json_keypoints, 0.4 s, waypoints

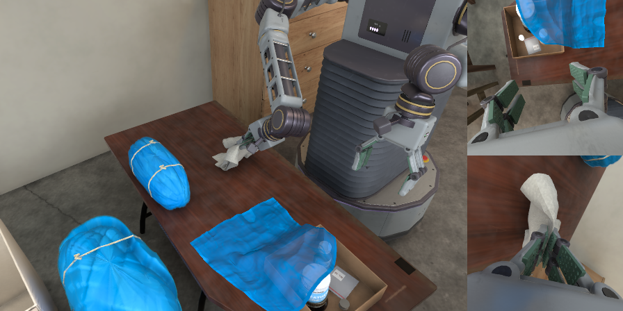R 610 -91 99, -2 -71 -70, -2 -70 71, 3. L 582 315 236, 21 1 -98, 9 -100 0, 92. Camera 1156 531 724, -48 -61 -63, -78 62 0
{"right": {"points": [612.4, -5.3, 183.2, 610.5, -82.9, 90.9, 610.1, -99.3, 107.6]}, "left": {"points": [557.6, 313.2, 353.5, 587.1, 259.0, 236.3, 577.6, 370.9, 236.0]}}

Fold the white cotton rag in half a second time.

{"right": {"points": [587.1, 43.4, 123.7, 584.4, -44.2, 41.1, 584.0, -56.6, 56.7]}, "left": {"points": [557.6, 312.9, 353.6, 587.1, 258.8, 236.3, 577.6, 370.6, 236.0]}}
